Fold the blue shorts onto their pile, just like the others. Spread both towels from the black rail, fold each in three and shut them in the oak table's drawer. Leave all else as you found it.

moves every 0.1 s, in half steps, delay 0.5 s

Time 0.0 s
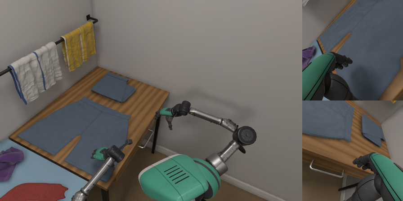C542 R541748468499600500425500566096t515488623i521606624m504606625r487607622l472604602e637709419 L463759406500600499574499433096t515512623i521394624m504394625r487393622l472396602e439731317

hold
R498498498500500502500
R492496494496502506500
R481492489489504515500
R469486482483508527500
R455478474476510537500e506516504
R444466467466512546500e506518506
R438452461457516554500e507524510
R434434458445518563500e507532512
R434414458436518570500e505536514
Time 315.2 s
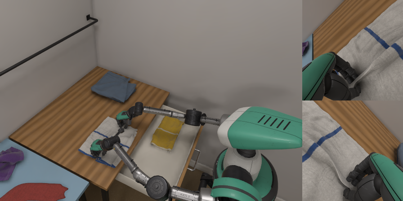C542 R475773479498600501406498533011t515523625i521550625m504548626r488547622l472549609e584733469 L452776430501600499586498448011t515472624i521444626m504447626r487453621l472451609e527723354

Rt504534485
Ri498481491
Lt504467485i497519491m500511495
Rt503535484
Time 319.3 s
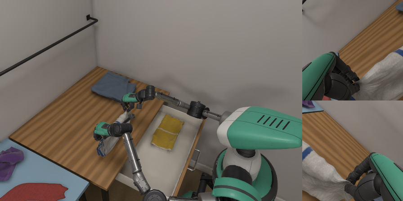C542 R482729476481598507408480533000t516532624i521548625m508548626r488547622l472549609e589726479 L458732427483598510584520449000t514466624i521452625m502451626r487453621l472451609e522714335

hold
hold
hold
hold
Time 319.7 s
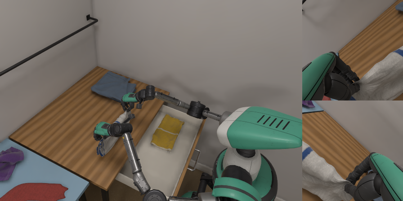C542 R482729476481598507408480533000t516532624i521548625m508548626r488547622l472549609e589726479 L458732427483598510584520449000t514466624i521452625m502451626r487453621l472451609e522714335

hold
hold
hold
hold
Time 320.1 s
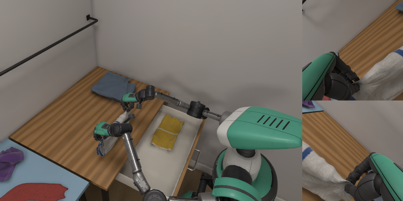C542 R481729476481598507408480533000t516532624i521548625m508548626r488547622l472549609e589726479 L458732427483598510584520449000t514466624i521452625m502451626r487453621l472451609e522714335

hold
hold
hold
hold
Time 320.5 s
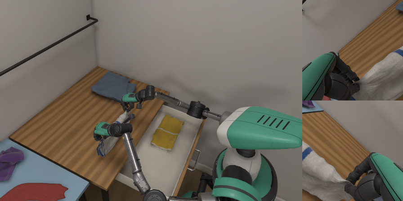C542 R481729476481598507408480533000t516532624i521548625m508548626r488547622l472549609e589726479 L458732427483598510584520449000t514466624i521452625m502451626r487453621l472451609e522714335

hold
hold
hold
hold
